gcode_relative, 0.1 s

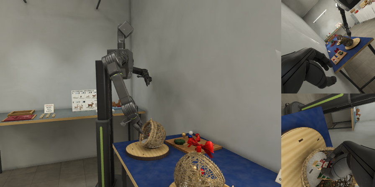R 259 -510 128, 58 11 -81, -39 91 -15, 6, tips 12 27 104, 13 54 105, 5 37 53, -9 35 47, -18 35 43. L 242 331 366, 14 -39 -91, -31 85 -42, 22, tips 12 -22 104, 20 -56 106, 5 -57 105, -8 -34 56, -18 -33 50. Base. Camera 372 -1632 473, -10 99 -10, 99 10 -2

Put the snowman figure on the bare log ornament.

T1 G91 G1 X0.0 Y0.0 Z0.0 A0.0 B0.0 C0.0 S0.0
T2 G91 G1 X0.0 Y0.4 Z-0.1 A0.0 B0.0 C0.0 S22.2
